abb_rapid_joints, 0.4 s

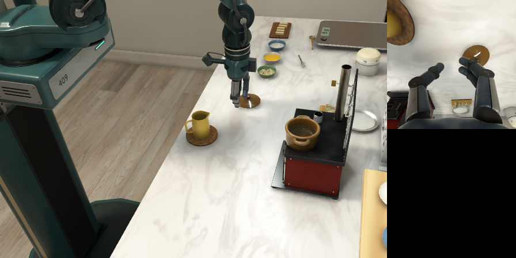R joints -7 -29 55 105 0 20 -54, 460 210 831, 0 0 -100, 0 100 0, 25, tips 0 -20 122, 10 20 123, -10 19 123. Torso joints 737. Camera 689 -603 1436, -32 70 -63, 94 33 -10
MoveAbsJ [-7.1,-29.1,55.3,104.9,0.4,19.5,-54.3], vmax, fine, tool0;
g_MoveTo 25.1;
Set_thumb [0.0,-20.3,122.0];
Set_index [9.7,19.5,123.3];
Set_middle [-9.7,19.0,122.8];
Set_torso [737.5];

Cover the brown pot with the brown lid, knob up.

MoveAbsJ [-9.8,-28.3,57.0,100.0,0.3,22.7,-52.5], vmax, fine, tool0;
g_MoveTo 25.5;
Set_thumb [0.0,-20.6,122.1];
Set_index [9.7,19.2,122.9];
Set_middle [-9.7,19.4,122.9];
